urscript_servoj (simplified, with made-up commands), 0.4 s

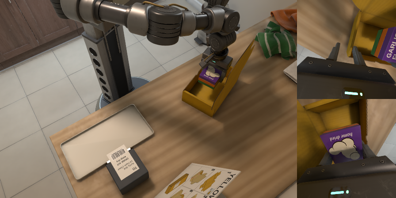R joints 95 -6 -111 68 -72 13 74, 561 2 975, 0 0 -100, -100 -3 0, 75. L joints 97 18 -114 113 -69 -22 6, 521 141 968, 34 2 -94, 4 -100 0, 40. Torso joints 815. Base. Camera 790 -677 1825, -37 41 -83, 79 61 -5
right: servoj([1.6628, -0.1020, -1.9390, 1.1914, -1.2516, 0.2206, 1.2863])
right: rq_move(82)
left: servoj([1.6944, 0.3161, -1.9952, 1.9768, -1.2063, -0.3858, 0.1010])
left: rq_move(162)
set_torso([0.815])
set_base([0.000, 0.000, 0.0000])

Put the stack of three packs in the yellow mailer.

right: servoj([1.5568, -0.1265, -1.9900, 1.1061, -1.1890, 0.1683, 1.2409])
right: rq_move(91)
set_base([0.000, 0.000, 0.0001])
